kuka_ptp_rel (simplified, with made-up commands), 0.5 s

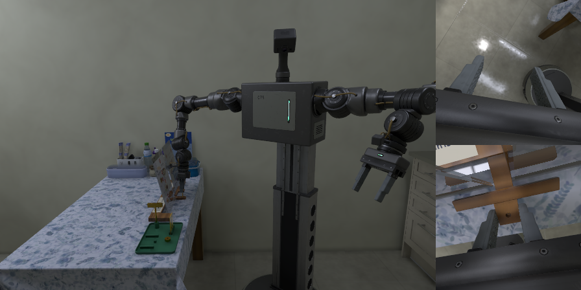R joints 40 88 -110 107 -18 -22 147, 182 -589 62, 6 -9 -99, -78 -63 0, 31. L joints 29 95 -27 125 -59 4 -87, 423 469 381, 43 -27 -86, -53 -85 0, 70. Torso joints 902. Base. Camera 1266 643 705, -74 -64 -23, -65 76 -3

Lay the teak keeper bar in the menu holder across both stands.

R: PTP_REL {A1 -0.92, A2 -1.53, A3 -0.40, A4 -1.32, A5 1.35, A6 -0.10, A7 0.16}
R: GRIP(0.0)
L: PTP_REL {A1 -0.02, A2 0.08, A3 -0.10, A4 -0.01, A5 0.14, A6 0.02, A7 -0.04}
